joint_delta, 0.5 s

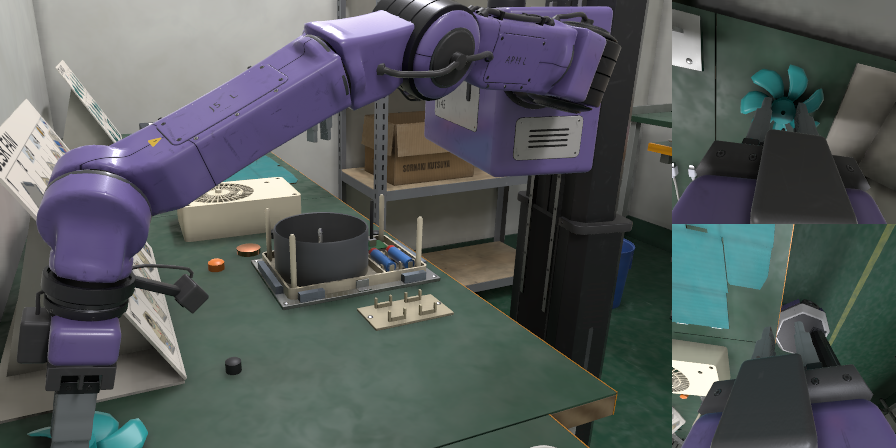R joints 137 113 53 139 32 137 -143, 312 -385 918, 0 0 -100, -85 -53 0, 31. L joints 105 30 9 40 -1 -60 9, 666 515 830, 24 6 -97, 23 -97 -1, 35. Torso joints 693. Base. Camera 508 963 1163, -16 -93 -32, -98 17 -1

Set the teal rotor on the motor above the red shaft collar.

R499501501501499501499500 L700533415745422581516465 B500500500
